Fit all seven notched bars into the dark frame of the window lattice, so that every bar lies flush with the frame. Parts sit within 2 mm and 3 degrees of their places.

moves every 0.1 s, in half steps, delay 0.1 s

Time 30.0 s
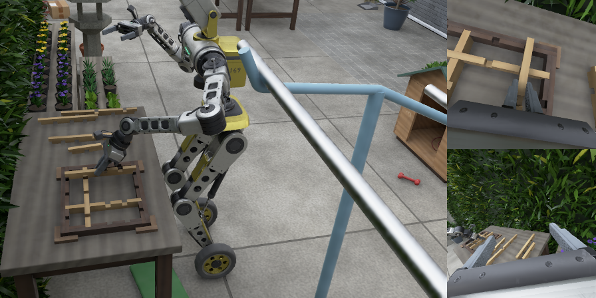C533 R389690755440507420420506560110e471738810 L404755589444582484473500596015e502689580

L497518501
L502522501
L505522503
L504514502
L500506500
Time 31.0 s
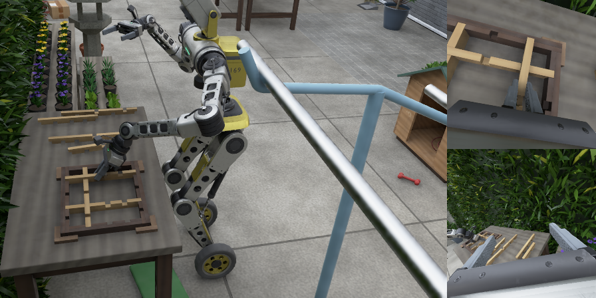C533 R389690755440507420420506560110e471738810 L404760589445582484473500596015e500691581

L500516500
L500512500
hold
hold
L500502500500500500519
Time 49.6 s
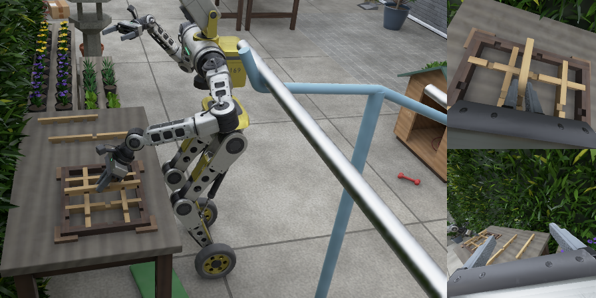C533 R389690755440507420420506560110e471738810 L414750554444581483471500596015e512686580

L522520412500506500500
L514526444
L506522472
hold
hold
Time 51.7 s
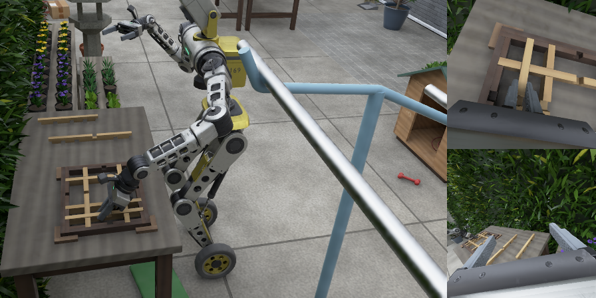C533 R389690755440507420420506560110e471738810 L418762539443581485473500596015e507691580

hold
L500504500501500498519
hold
hold
hold
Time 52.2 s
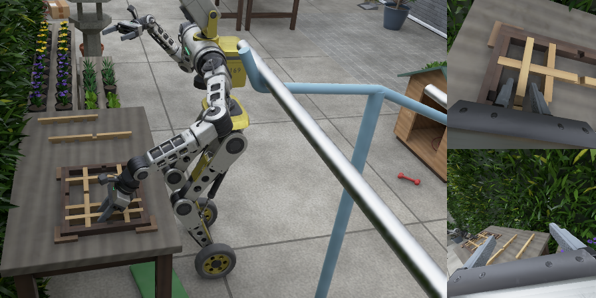C533 R389690755440507420420506560110e471738810 L418763539444581485473500596034e507691581

L500486500
L500466500499500502500
L496444516
L485430544
L475438575
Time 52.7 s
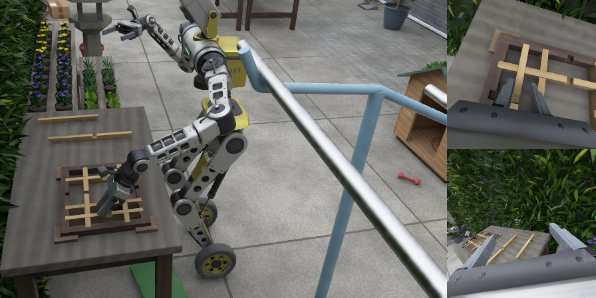C533 R389690755440507420420506560110e471738810 L417755542443581484473500596034e510688580

L466462602
L461484620
L458496625e477500497
L458500625e462502498
L458500625
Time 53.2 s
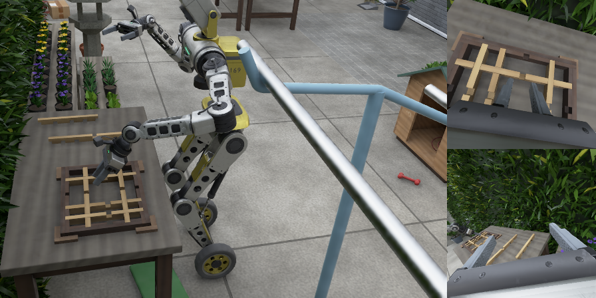C533 R389690755440507420420506560110e471738810 L408748571443581484474500596034e510686580

L461502624
L459500623
L459500623
L460502626e415520515
L460500626e405518524
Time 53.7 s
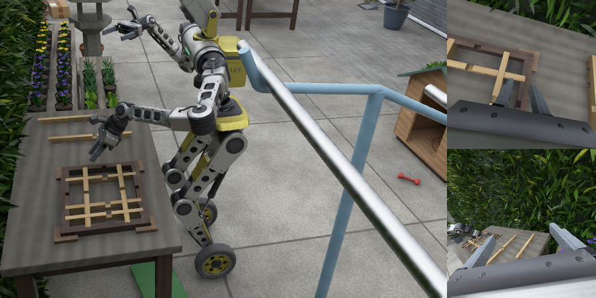C533 R389690755440507420420506560110e471738810 L397748604443581485474500596034e494691581

L459498623e400520535
L459500623e396522546
L459500623e398522554
L460500621498500499500e400520564
L463500616e408516571
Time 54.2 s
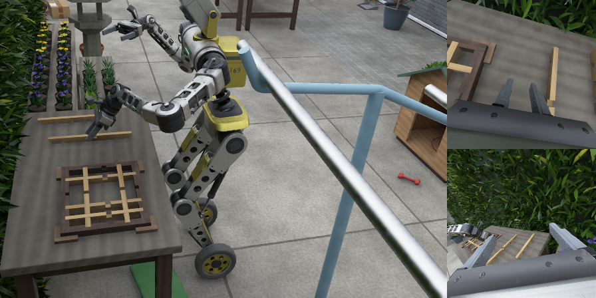C533 R389690755440507420420506560110e471738810 L386747637443581485473500596034e468696591

L469500599
L478500570
L488500539
L494500515
hold
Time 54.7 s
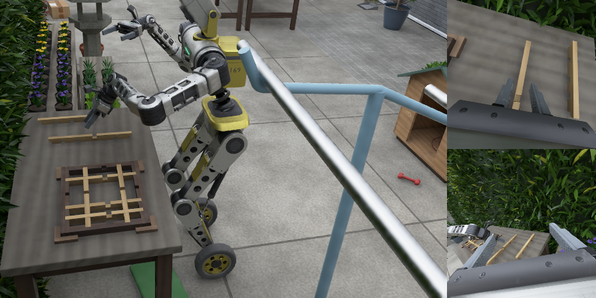C533 R389690755440507420420506560110e471738810 L380748657444581484473501596034e451699606

hold
hold
L500520500
L500540500
L502560501501500498500
L500564500
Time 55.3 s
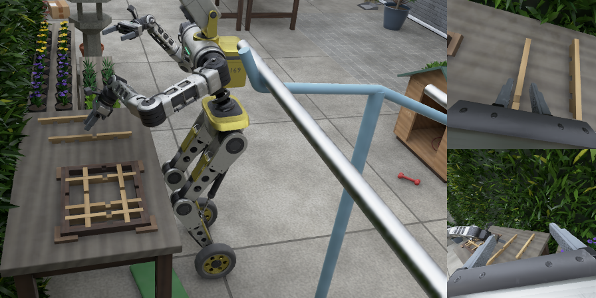C533 R389690755440507420420506560110e471738810 L379753657444581484473500596034e452703607

L499552502
L500530500
L500512500
hold
hold
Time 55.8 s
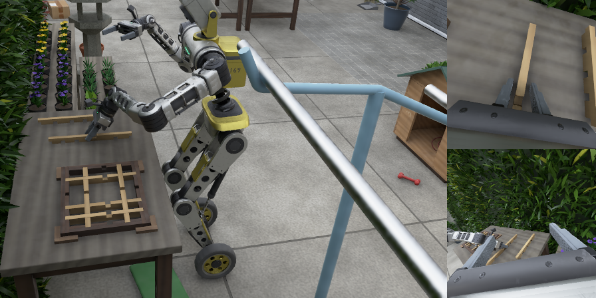C533 R389690755440507420420506560110e471738810 L379763657444581484473500596034e452707608

hold
L500498500502500501466
hold
hold
hold
L500490500
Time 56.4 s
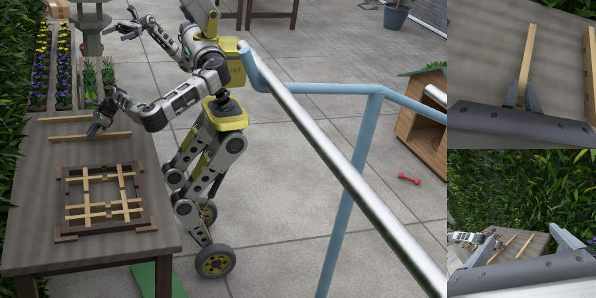C533 R389690755440507420420506560110e471738810 L379763657444581485474499596015e452707608

L500470500498500499500
L508448481498492499500e499468486
L520434450500476500500
L532444415500460500500
L543468387500446500500
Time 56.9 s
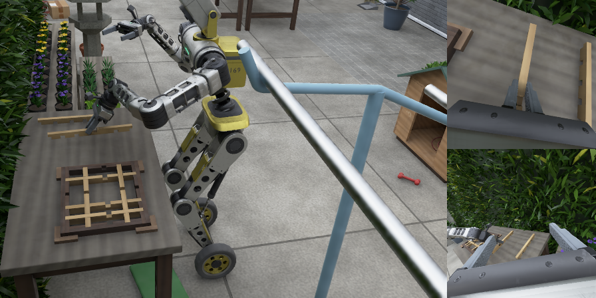C533 R389690755440507420420506560110e471738810 L383750647447581476458500591015e455700602

L548490372500440500500
L553500367500438500500
L555502368498438499500e549490463
L554502370498436499500e544488469
L553502372500436500500e545490472
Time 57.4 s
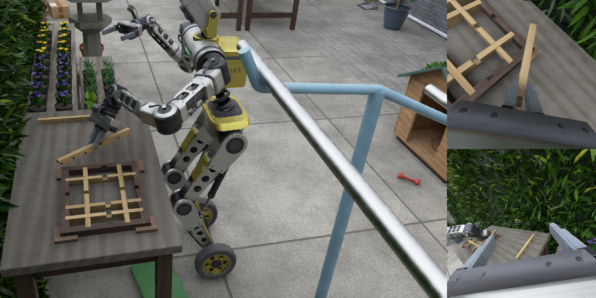C533 R389690755440507420420506560110e471738810 L397749612468581451416500554015e468698592

L555504373500438500500
L556504374500438500500
L556504374500438500500
L554506377500440500500
L552512385498442499500
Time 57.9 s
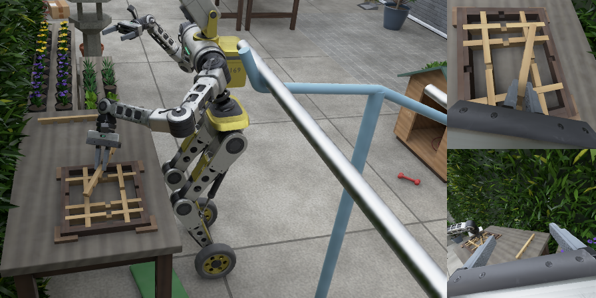C533 R389690755440507420420506560110e471738810 L412750579500582442400500500015e479697586

L543520407498452499500
L529526438500468500500
L515520467500484500500
L506510489
hold
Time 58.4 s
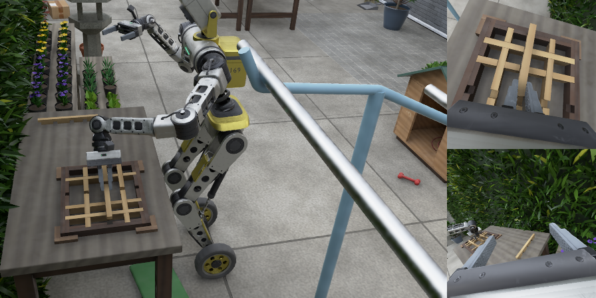C533 R389690755440507420420506560110e471738810 L419755564516581444404500473015e481698586

hold
hold
L500510500
L500520500
L499524502
L498520504
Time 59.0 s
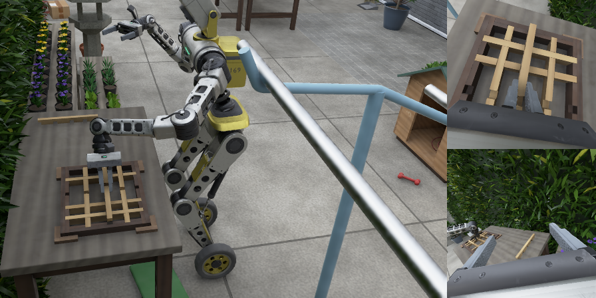C533 R389690755440507420420506560110e471738810 L419758564516582444404500474015e481699586

L498512504
L500506500
L500506496
L502506492
L502508492
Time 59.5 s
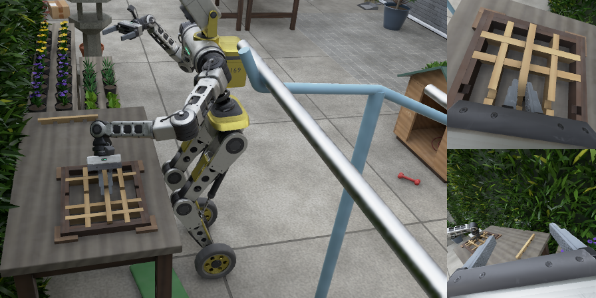C533 R389690755440507420420506560110e471738810 L419760564515581444404500474015e480700587

L502512496
L499514502
L498514504
L499510502
hold
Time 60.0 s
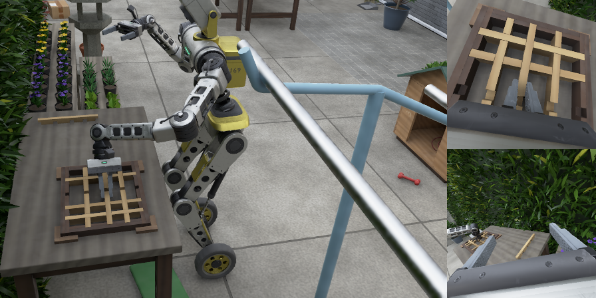C533 R389690755440507420420506560110e471738810 L419763564516581444404500474015e480701587

hold
L499504502500500500519
hold
hold
hold
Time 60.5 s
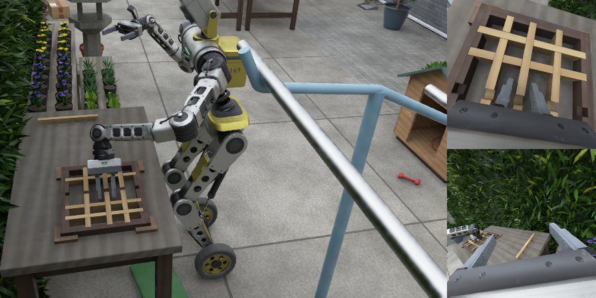C533 R389690755440507420420506560110e471738810 L419763564515581444404500474034e480701587

L502494501
L500476500
L498454504500502500500
L483436527500510500500e497470494
L465432556500520500500e484476500
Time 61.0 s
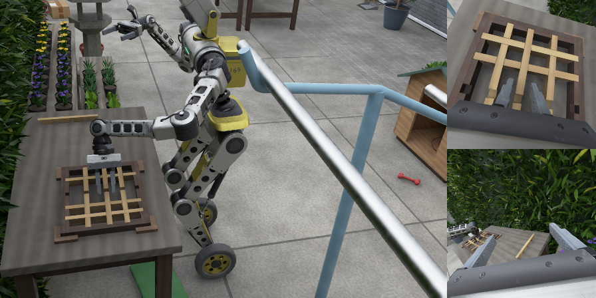C533 R389690755440507420420506560110e471738810 L418755566514581443403500477034e480698586

L447450585500530500500e468488510
L437476605500538500500
L432492614498542499500
L430498617498542499500
L430500617500542500500
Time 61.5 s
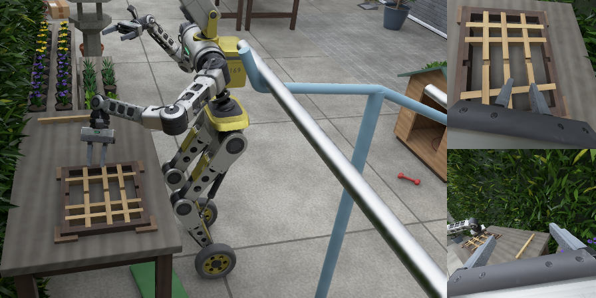C533 R389690755440507420420506560110e471738810 L403747590496581441400500507034e471697590

L430500617500544500500
L430500617500544500500
L431500620500542500500
L431500620499542502500
L431500620499542502500
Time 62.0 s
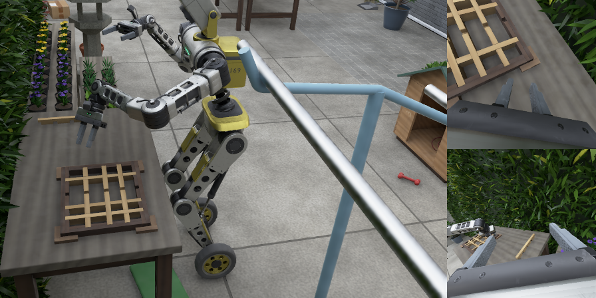C533 R389690755440507420420506560110e471738810 L383747625472581448412500548034e452700605

L431500620499542502500e447494565
L431500620500542500500
L433500621502542501500
L433500621502542501500
L433500621499544502500
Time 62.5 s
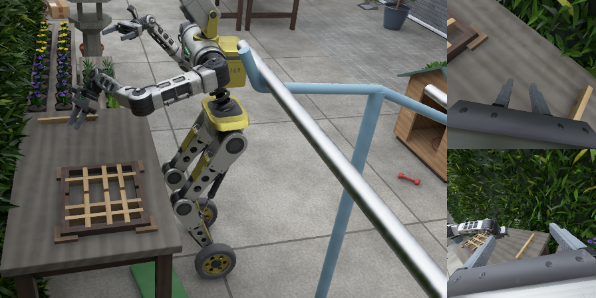C533 R389690755440507420420506560110e471738810 L365747657454580462437500577034e439699625

L435500622499544502500
L437500618502542501500
L441500609502538501500
L456498583501528503500
L471498555501520503500
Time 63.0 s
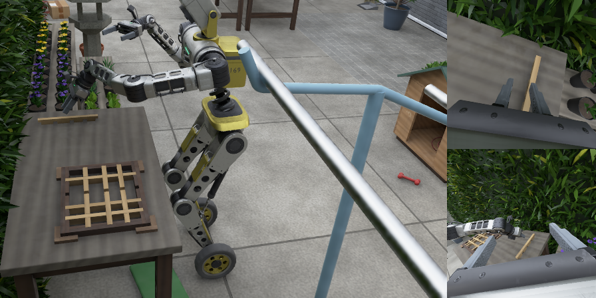C533 R389690755440507420420506560110e471738810 L349747686443580480467500594034e432698647

L485500524
hold
L500500500500500500500
hold
L498504499
L498520499
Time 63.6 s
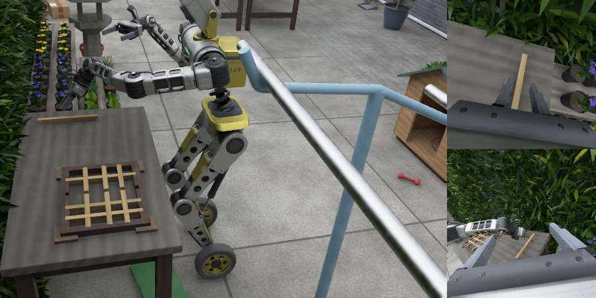C533 R389690755440507420420506560110e471738810 L347747689442579483471500596034e432697650

L500540500
L501558498
L500566500
L500550500
L500530500
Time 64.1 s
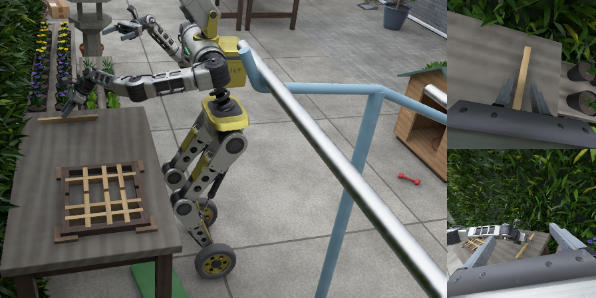C533 R389690755440507420420506560110e471738810 L347760689442580483471500596034e434704653

L500514500
hold
hold
hold
L500498500500500500466
hold
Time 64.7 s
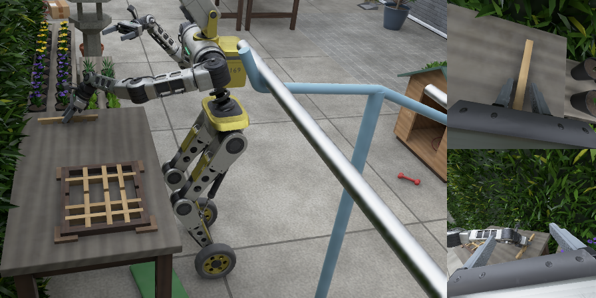C533 R389690755440507420420506560110e471738810 L347763689442580483471500596034e434704654

hold
hold
L500490500
L500470500
L509450484
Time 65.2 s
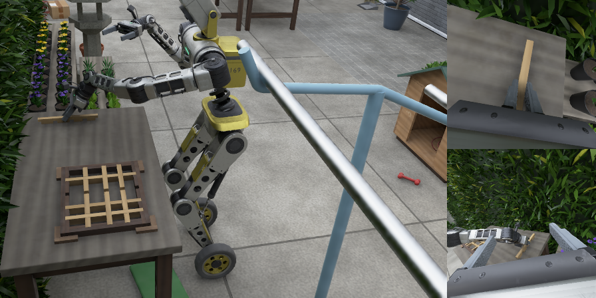C533 R389690755440507420420506560110e471738810 L347760689442579483471500596015e433703653

L521436457
L536444424
L548466401
L559488386
L561498383
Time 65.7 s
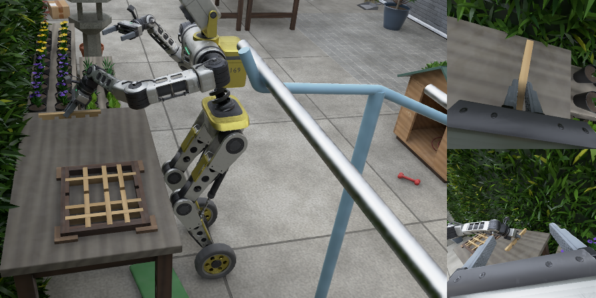C533 R389690755440507420420506560110e471738810 L357748669441579483472500596015e438699626

L562504381
L562506381501502498500e574492392
L562506381e580488402
L561502383e585488414
L560504384e591490424
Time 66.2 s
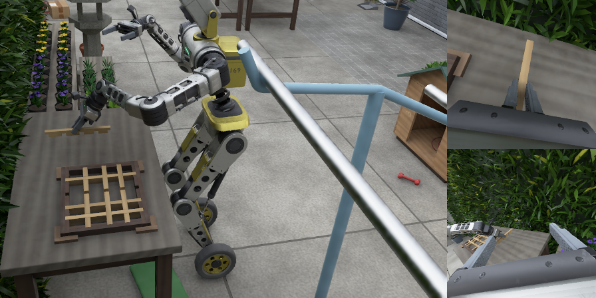C533 R389690755440507420420506560110e471738810 L373749638442580484472499596015e458697598

L560504384e596484431
L560502384
L560502384
L558502384
L560504384498502499500
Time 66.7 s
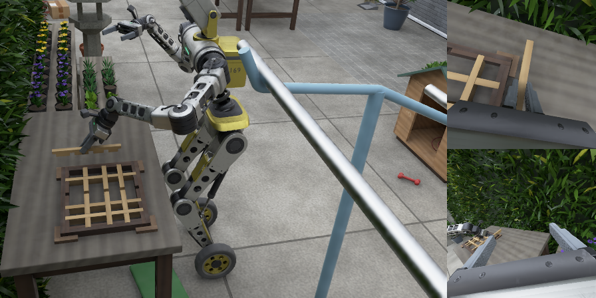C533 R389690755440507420420506560110e471738810 L389750607442580484472499596015e484693584

L560502384
L558502384
L556506387
L556512392
L545518411
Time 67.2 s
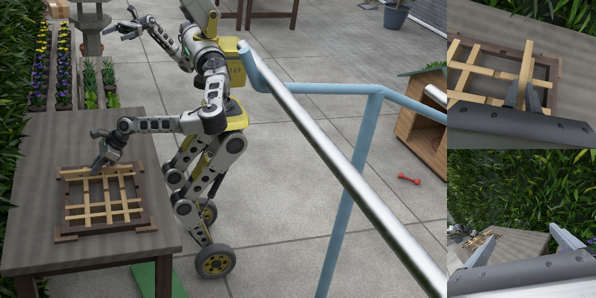C533 R389690755440507420420506560110e471738810 L403751580442579484473500596015e503689580

L531526442
L515524472
L506512489
hold
hold
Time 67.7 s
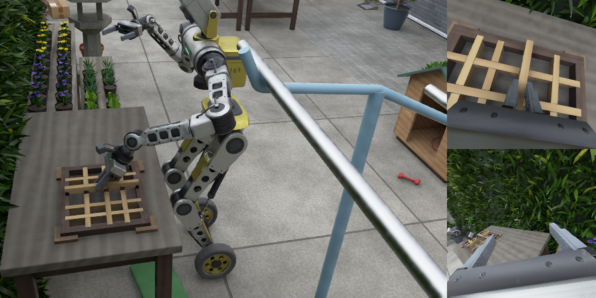C533 R389690755440507420420506560110e471738810 L409755568442579483473500596015e509688580

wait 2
L498508499
L498518499
L502524501
L506522501502500501500
L504514500
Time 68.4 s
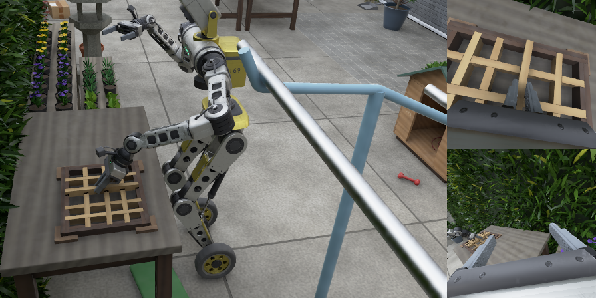C533 R389690755440507420420506560110e471738810 L409759569441579484473500596015e508689580

L501506498
L496502500
L490502497
L492502498
L496504500e494496499
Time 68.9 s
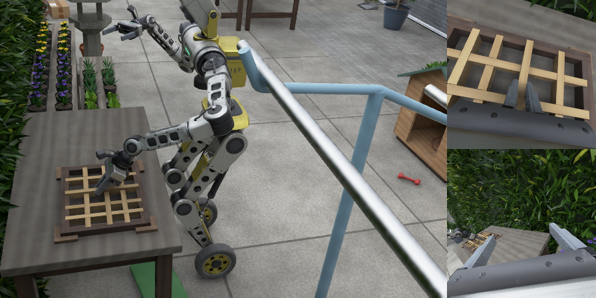C533 R389690755440507420420506560110e471738810 L409760568442580484473500596015e508689580

L498512499
L500514500
L500512500
hold
hold
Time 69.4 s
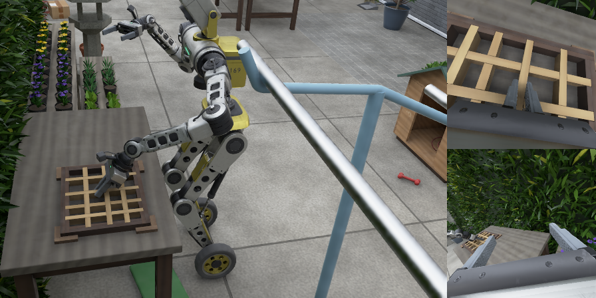C533 R389690755440507420420506560110e471738810 L409762568441579484473500596015e507689580

L500502500500500500540
L500502500500500500540
L498502499500500500533
hold
hold
hold
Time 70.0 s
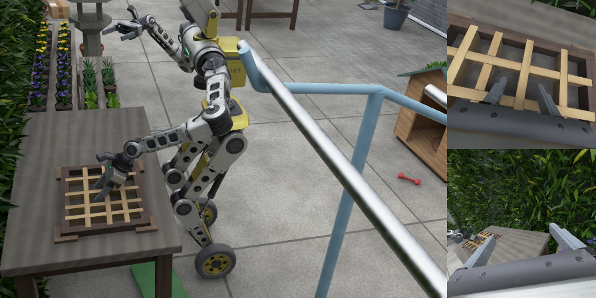C533 R389690755440507420420506560110e471738810 L409763568441579484473500596060e507689580

L502490501
L500474500
L503448504
L509424509
L523410521
L541408538
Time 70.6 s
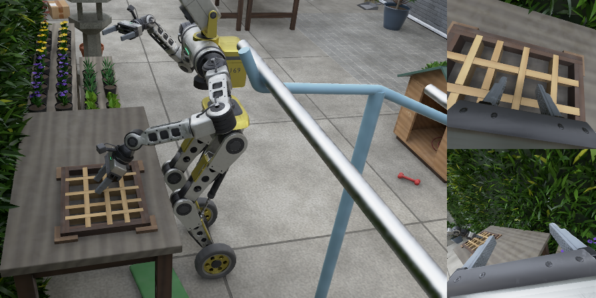C533 R389690755440507420420506560110e471738810 L410750570441579484473500596060e513685580

L553418549
L558430552
L550448547
L537466536
L521482520
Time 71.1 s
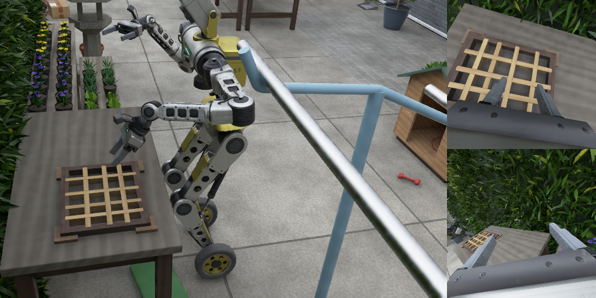C533 R389690755440507420420506560110e471738810 L423731582441579484473500596060e528680584

L509492509
hold
hold
hold
hold
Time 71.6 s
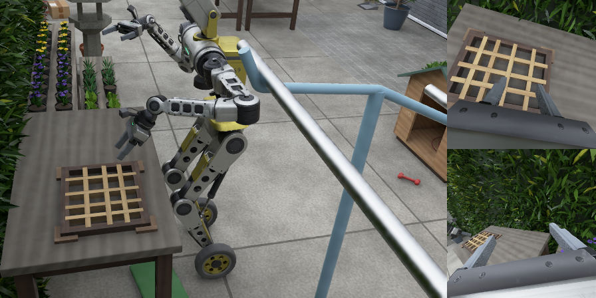C533 R389690755440507420420506560110e471738810 L425730584441579484473500596060e529680584

hold
hold
hold
hold
hold
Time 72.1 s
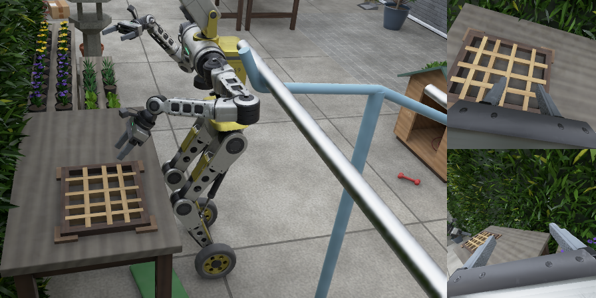C533 R389690755440507420420506560110e471738810 L425730584441579484473500596060e529680584

done
